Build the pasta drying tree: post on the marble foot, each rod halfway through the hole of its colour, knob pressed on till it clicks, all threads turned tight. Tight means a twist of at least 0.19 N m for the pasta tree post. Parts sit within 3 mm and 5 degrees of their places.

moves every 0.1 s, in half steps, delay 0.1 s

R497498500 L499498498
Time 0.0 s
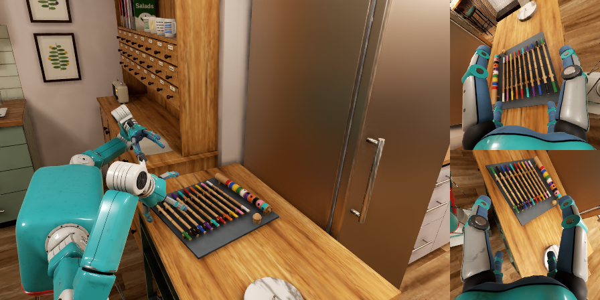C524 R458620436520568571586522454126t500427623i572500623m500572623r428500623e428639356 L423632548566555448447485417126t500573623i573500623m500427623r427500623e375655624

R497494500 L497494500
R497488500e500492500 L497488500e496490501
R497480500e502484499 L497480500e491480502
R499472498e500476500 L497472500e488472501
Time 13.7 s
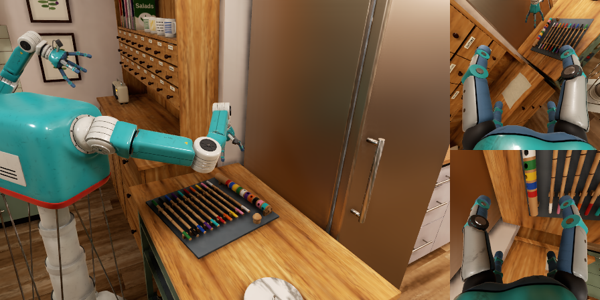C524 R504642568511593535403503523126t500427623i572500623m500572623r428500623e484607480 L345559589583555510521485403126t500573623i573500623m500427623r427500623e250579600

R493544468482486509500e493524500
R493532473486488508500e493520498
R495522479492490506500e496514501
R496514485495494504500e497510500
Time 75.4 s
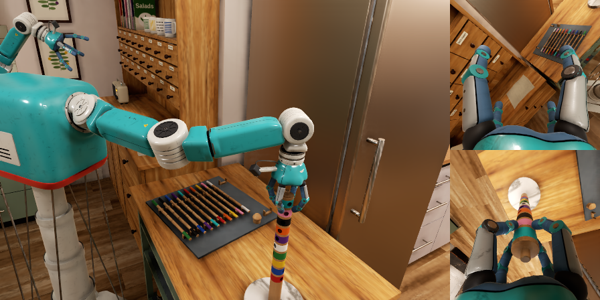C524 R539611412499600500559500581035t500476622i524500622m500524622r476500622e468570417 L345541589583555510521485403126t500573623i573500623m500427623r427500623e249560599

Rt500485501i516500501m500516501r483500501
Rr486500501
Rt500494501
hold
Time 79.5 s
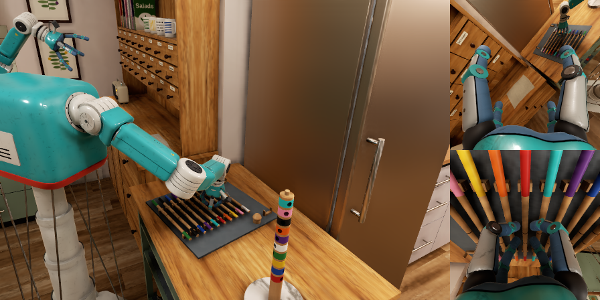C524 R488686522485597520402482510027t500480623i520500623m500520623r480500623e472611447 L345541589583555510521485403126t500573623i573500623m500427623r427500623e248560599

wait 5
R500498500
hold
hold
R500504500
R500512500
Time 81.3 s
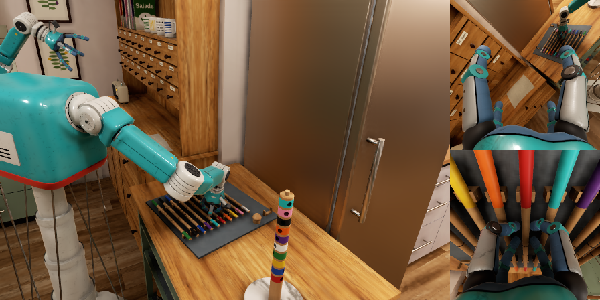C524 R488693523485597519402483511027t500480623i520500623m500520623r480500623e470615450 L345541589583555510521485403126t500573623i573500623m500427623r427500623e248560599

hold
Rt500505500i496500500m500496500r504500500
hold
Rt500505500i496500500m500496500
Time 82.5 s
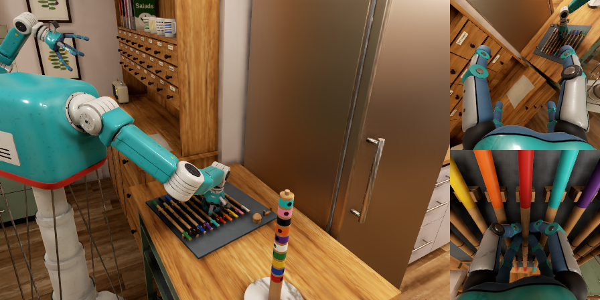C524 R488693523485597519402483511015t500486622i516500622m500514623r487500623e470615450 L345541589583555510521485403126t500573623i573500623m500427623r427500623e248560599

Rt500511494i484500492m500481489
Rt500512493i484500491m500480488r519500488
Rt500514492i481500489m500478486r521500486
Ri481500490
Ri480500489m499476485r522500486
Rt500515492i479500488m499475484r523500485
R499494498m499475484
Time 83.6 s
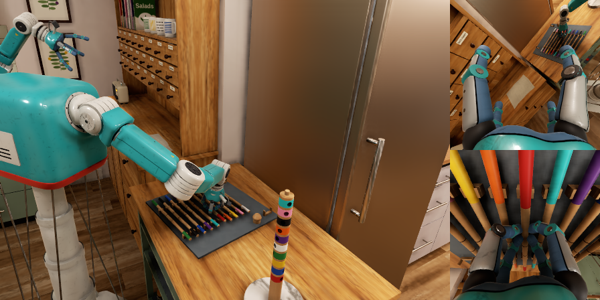C524 R488690523485597519402483509013t500487622i514500622m500514623r487500623e471613449 L345541589583555510521485403126t500573623i573500623m500427623r427500623e249560599

R503426480503466498500i480501488m499475484r523501485
R503416470505450496500i480501488m498475484r523501485
R505412464508436497500i480501488m498475484r523501485e518440467
R506420458508428497500i480501488m498475483r523501484
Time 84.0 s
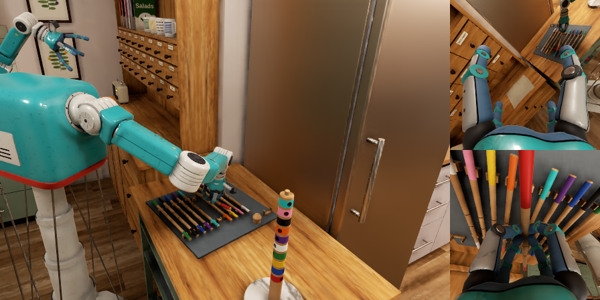C524 R489671516481597516405486473013t500487622i514500622m500514623r487500623e476600442 L345541589583555510521485403126t500573623i573500623m500427623r427500623e249560599

R506432458508426497500i480501488m498475483r523501484
R508446457509426498500i480501488m498475483r523501484
R506458458510426500500i480501488m498475483r523501484
R507468460508426501500i480501488m498475483r523501484
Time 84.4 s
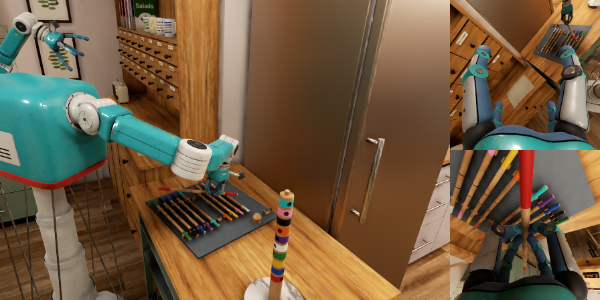C524 R491659507475596510433490426013t500487622i514500622m500514623r487500623e478589437 L345541589583555510521485403126t500573623i573500623m500427623r427500623e249560599

R507478460508426501500t499515491i479502487m497474482r524501484
R509486458508424501500t499515491i479502487m497474482r524502484
R508494457507424502500t499515491i479502487m497474482r524502483
R506498458506426505500t499515491i479502487m497474482r524502483
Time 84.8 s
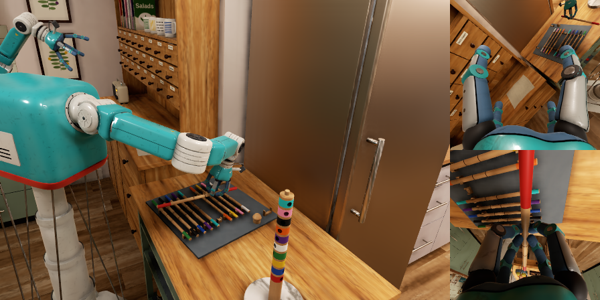C524 R492656499471596501477494403013t500487622i514500622m500514623r487500623e478585436 L345541589583555510521485403126t500573623i573500623m500427623r427500623e249560599

R506502458506426505500t499515491i479502487m497474482r524502483
R507506460505426506500t499515491i479502488m497474482r524502484e499500498
R508510457503426508500t499515491i479502488m497474482r524502484e500508503
R506514458503426508500t499515491i479502488m497474482r524502484
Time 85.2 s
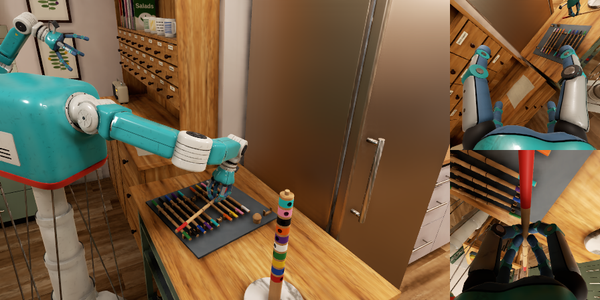C524 R494658490469594488531498405013t500487622i514500622m500514623r487500623e478583435 L345541589583555510521485403126t500573623i573500623m500427623r427500623e249560599

R507518460503424508500t499515491i479502488m497474482r524502484
R507520460500424507500t499515491i479502487m497474481r524502483
R506522461500426507500t499515491i479502487m496474481r524502483
R506524458499428508500t499515491i479502487m496474481r524502483
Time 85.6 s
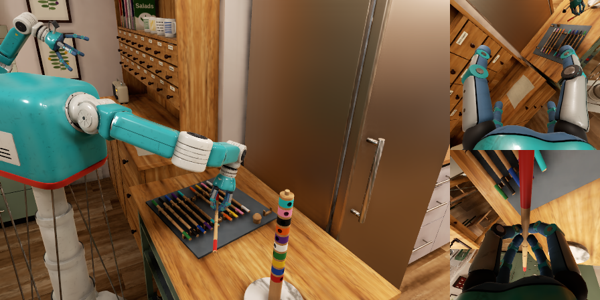C524 R495662481475593472577502437013t500487622i514500622m500514623r487500623e478584436 L345541589583555510521485403126t500573623i573500623m500427623r427500623e248560599

R508526457498432507500t499515491i479502488m496474482r524502484
R510522460499442506500t499515491i480502488m496474481r524502484
R511514464498456504500t499515491i480502488m496474481r524502484
R510508470498472501500t499515491i480502488m496474481r524502484
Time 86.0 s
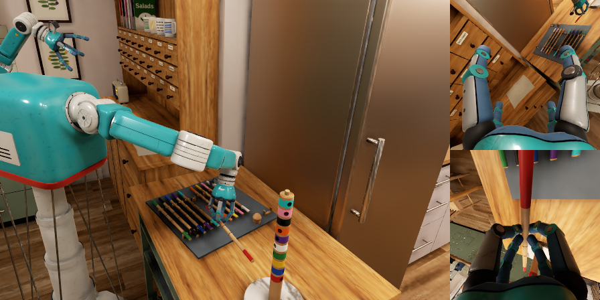C524 R498668471486591461598507482013t500487622i514500622m500514623r487500623e478582435 L345541589583555510521485403126t500573623i573500623m500427623r427500623e248560599

R509504478498488501500t499515491i480503488m496474481r524502484
R506500488t499515491i480503488m496473481r524502484
R504498495500500500500t499515491i480503488m496473481r523503484
Rt499515491i480503488m496473481r523503484
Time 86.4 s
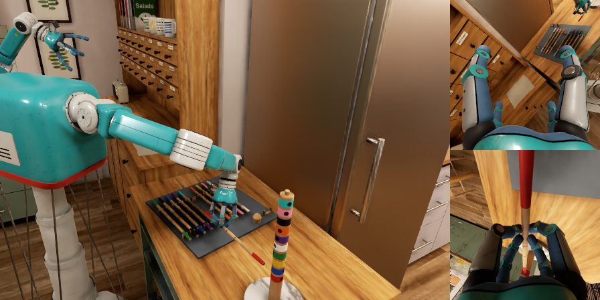C524 R499668468488591460599508487013t500487622i514500622m500514623r487500623e478582434 L345541589583555510521485403126t500573623i573500623m500427623r427500623e248560599

Rt499515491i480503488m496473481r523503484
Rt499515491i480503488m496473481r523503484
Rt499515492i480503489m496473481r523503484
Rt499514492i480503489m496473481r523503484
R502498496t499514492i481503489m496473481r523503484
R507496490t499515492i481503489m496473481r523503485
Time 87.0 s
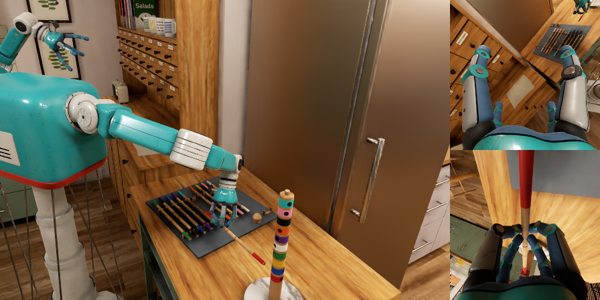C524 R500668467488591460599507487013t500487622i514500622m500514623r487500623e478582434 L345541589583555510521485403126t500573623i573500623m500427623r427500623e248560599

R511496484501498502500t499515492i481503489m495473481r523503485
R511498484t499514492i481503489m495473481r523503485
R509498486t499514492i481503489m495473481r524503484
R507498490t499514491i481503489m495473480r524503484
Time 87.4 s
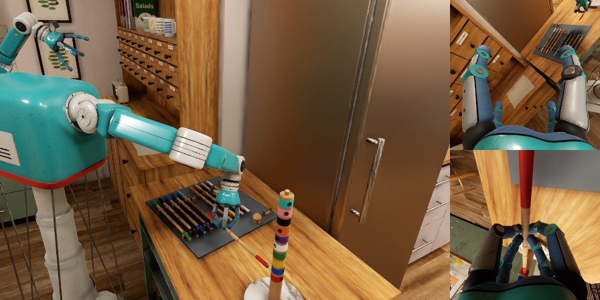C524 R502668465488591460599508488013t500487622i514500622m500514623r487500623e478580433 L345541589583555510521485403126t500573623i573500623m500427623r427500623e248560599

R504498492t499514491i481503489m495473480r523503484
Rt499514491i481503489m495473480r523503484
Rt499514492i481503489m495473480r523503485
Rt499514492i481503489m495473480r523503485
Rt499514492i481503489m495473480r523503484
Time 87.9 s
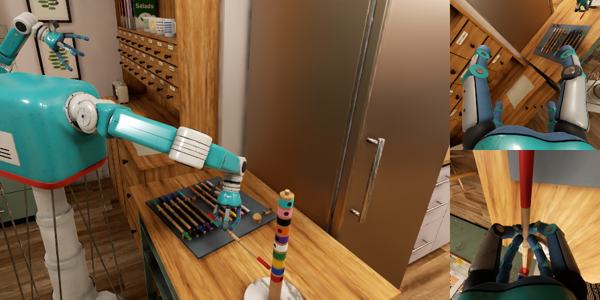C524 R503668463488591460599508488013t500487622i514500622m500514623r487500623e478580433 L345541589583555510521485403126t500573623i573500623m500427623r427500623e248560599

Rt499514492i481503489m495473480r523503484
Rt499514492i482503489m495473480r523503484
Rt499514492i482504489m495473480r523503484
Rt499514493i482504490m495473480r523503485
R500498497t499513493i482504490m495473480r523503485
R504498495t499514492i482504490m495473480r523503485
R507498490t499514492i482504490m495473480r523504485
R509498486t499514492i482504490m495473480r523504485
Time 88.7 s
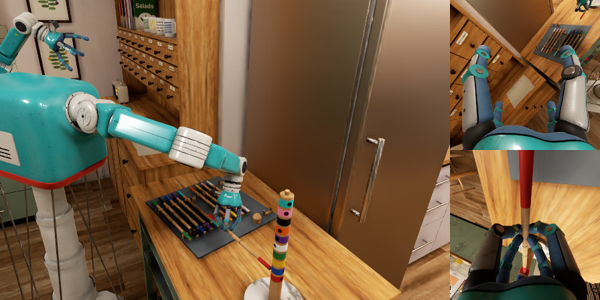C524 R503668463488591460599508488013t500487622i514500622m500514623r487500623e478580433 L345541589583555510521485403126t500573623i573500623m500427623r427500623e248560599

R511498484t499514492i482504490m495473480r523504485
R509498486t499514492i482504490m494473480r523504485
R506498491t499514492i482504490m494473480r523504485
R502496496t498513492i483504490m494473480r523504485
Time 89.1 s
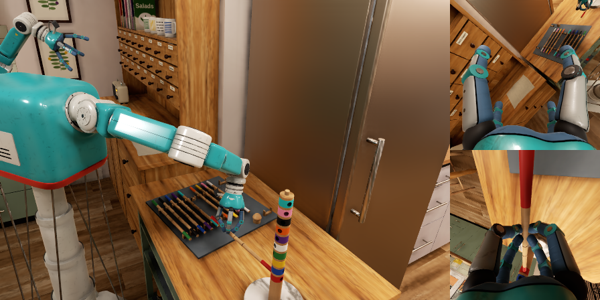C524 R505668460488591460599508488013t500487622i514500622m500514623r487500623e477579432 L345541589583555510521485403126t500573623i573500623m500427623r427500623e248560599

Rt498513493i483504491m494472480r523504485
Rt498513493i483504491m494472480r523504485
Rt498513493i483504491m494472480r523504485
Rt498513492i483504490m494472479r523504485
Rt498513492i483504490m494472479r523504485
R500498497t498513492i483504490m494472479r523504485
R502498493t498513493i483504491m494472479r523504485
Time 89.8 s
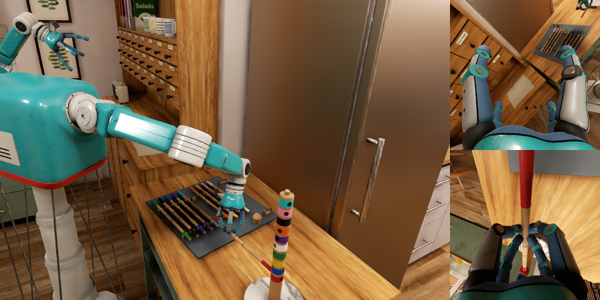C524 R506668460488591460599508488013t500487622i514500622m500514623r487500623e477579432 L345541589583555510521485403126t500573623i573500623m500427623r427500623e248560599

R511498484t498513493i483504491m494472479r523504485
R518498474t498513493i483504491m494472479r523504485
R527498463t498513493i483504491m494472479r523504485
R534498452t498513493i483504491m494472479r523504485e494500489
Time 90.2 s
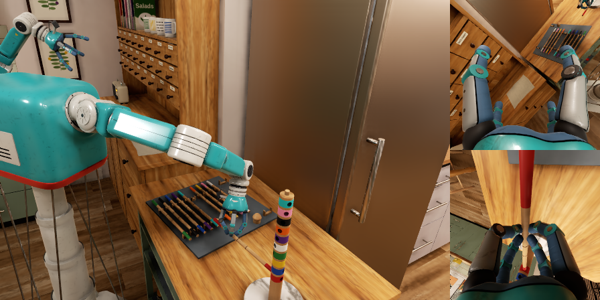C524 R509668454488591460599508488013t500487622i514500622m500514623r487500623e477577431 L345541589583555510521485403126t500573623i573500623m500427623r427500623e248560599

R541498445t498513493i483505491m494472479r523504485
R542500439500500497500t498513493i483505491m494472479r523504485
R543498441t498513493i484505491m494472479r523504485
R542498439t498513493i484505491m494472479r523504485
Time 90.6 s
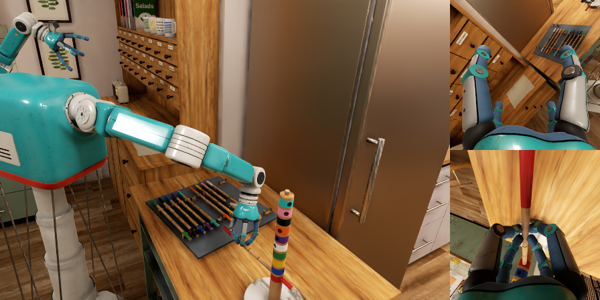C524 R517668443488591460599507488013t500487622i514500622m500514623r487500623e476578429 L345541589583555510521485403126t500573623i573500623m500427623r427500623e249560599

R543498441t498513493i484505491m494472479r523504485
R542498442t498513493i484505491m494472479r523504485
R533498453t498513493i484505491m494472479r522504485
R523498468t498512493i484505491m494472479r522505485
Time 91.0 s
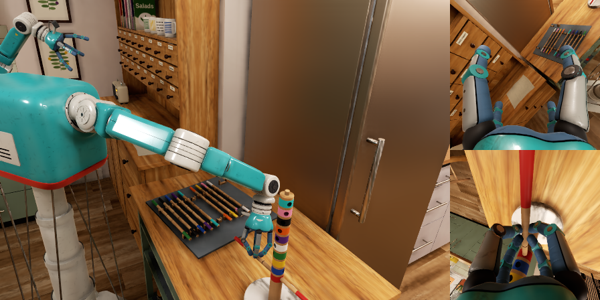C524 R526668431488591460599508488013t500487622i514500622m500514623r487500623e476580429 L345541589583555510521485403126t500573623i573500623m500427623r427500623e249560599

R514498482t498512493i484505491m494472479r522505485
Rt498512493i484505491m494472479r522505485
R500498497t498512493i484505491m494472479r522505485
Rt498512493i484505491m494472479r522505485
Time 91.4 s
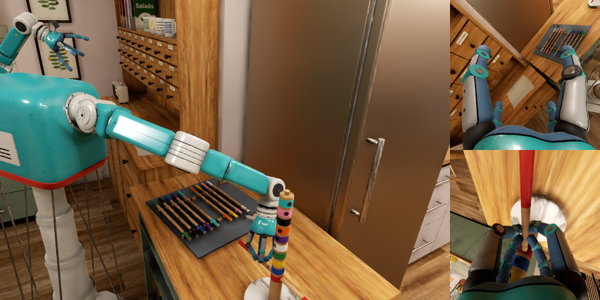C524 R529668427488591460599507488013t500487622i514500622m500513623r487500623e476582430 L345541589583555510521485403126t500573623i573500623m500427623r427500623e249560599

Rt498512493i484505491m494472479r522505485
Rt498512493i484505491m494472479r522505485
Rt498512493i484505491m494472479r522505485
Rt498512493i484505491m494472479r522505485
Rt498512493i484505491m494472479r522505485
R502496496t498512493i484505491m494472479r522505485
R506496491t498512493i484505491m494472478r522505485
R509498488t498512493i484505491m494472478r522505485
R509500488t498512494i484506492m494472479r522505486
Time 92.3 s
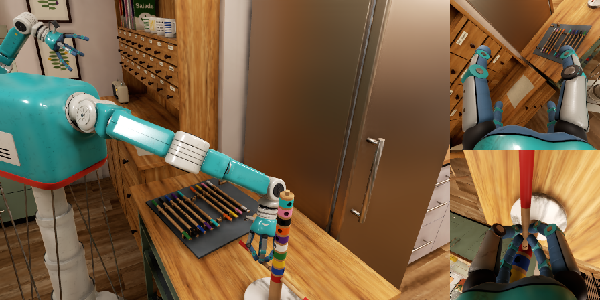C524 R530668426488591460599507488013t500487622i514500622m500513623r487500623e476583430 L345541589583555510521485403126t500573623i573500623m500427623r427500623e249560599

R507498490t498512494i484506492m494472479r522505485
Rt498512494i484506491m494472479r522505485
Rt498512493i484506491m494472479r522505485
Rt498512493i484506491m494472479r522505485
